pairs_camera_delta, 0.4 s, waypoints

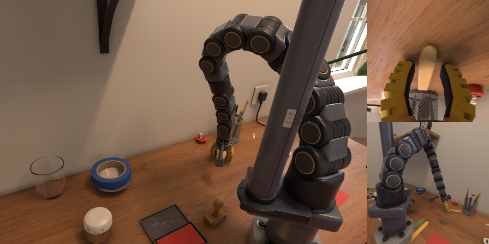R 132 116 912, 3 64 76, -94 -24 24, 34. Camera 556, 10 -87 -49

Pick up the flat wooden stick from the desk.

position x=+0 y=+6 z=+4 rotation rx=+0.0 ry=-0.1 rz=+0.0 grip=-1
